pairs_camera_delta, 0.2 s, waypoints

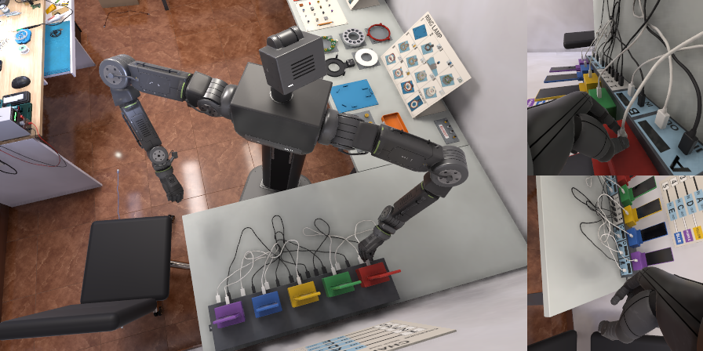R -354 87 1196, -28 64 72, 74 62 -26, 15, tips 13 20 105, 13 59 105, 6 37 62, -8 34 55, -18 33 50. L 405 326 1172, 16 92 37, 98 -18 3, 2, tips 15 -30 104, 13 -50 105, 6 -38 52, -8 -36 47, -18 -35 43. Base. Camera 2103, -1 -38 -93

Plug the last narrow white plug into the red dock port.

R: position x=+0 y=+0 z=+0 thumb thumb_x=+0 thumb_y=+0 thumb_z=+0 index index_x=+0 index_y=+0 index_z=+0 middle middle_x=+0 middle_y=+0 middle_z=-1 ring ring_x=+0 ring_y=+0 ring_z=+0 little little_x=+0 little_y=+0 little_z=-1 | L: position x=+0 y=-1 z=+0 rotation rx=-0.1 ry=+0.1 rz=+0.0 grip=+2 thumb thumb_x=+0 thumb_y=+1 thumb_z=+0 index index_x=-1 index_y=-2 index_z=+0 middle middle_x=+0 middle_y=+0 middle_z=+0 ring ring_x=+0 ring_y=+0 ring_z=+0 little little_x=+0 little_y=+0 little_z=+0 | base forward=+0 left=+0 turn_left=+0.0
